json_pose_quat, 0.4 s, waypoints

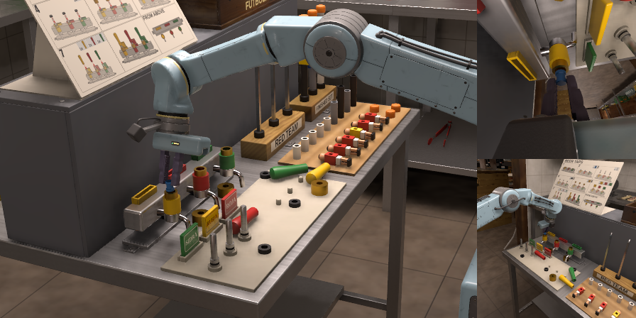R 761 110 127, 0 33 -94, -100 0 0, 15. Base. Camera 8 1260 741, 42 -82 -39, -89 -44 -4
{"arm": {"position": [0.761, 0.110, 0.127], "rotation": [0.120, -0.696, 0.698, 0.118], "gripper": 0.015}, "base": [0.000, 0.000, 0.000]}

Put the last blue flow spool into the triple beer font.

{"arm": {"position": [0.760, 0.109, 0.117], "gripper": 0.010}}
